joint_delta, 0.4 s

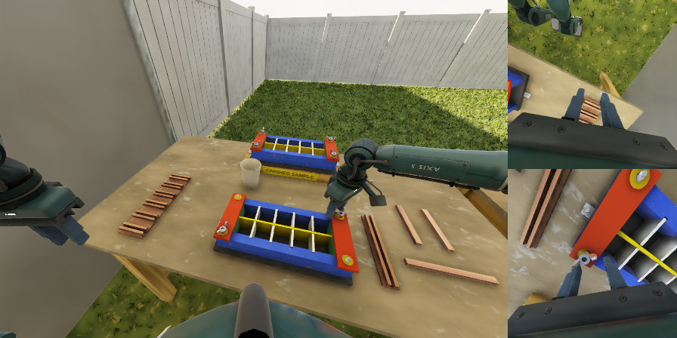R joints 97 53 -109 104 -89 76 17, 454 -255 104, 0 0 -100, -55 84 0, 42. L joints 120 92 -107 130 -82 101 -140, 299 368 214, -1 0 -100, -2 100 0, 30. Torso joints 455. Base. Head 0 38. Camera 116 0 532, 79 0 -62, 0 -100 0

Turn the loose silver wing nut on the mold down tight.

R511577491576480504292501 L502499502498503503499500 T498 B500500500
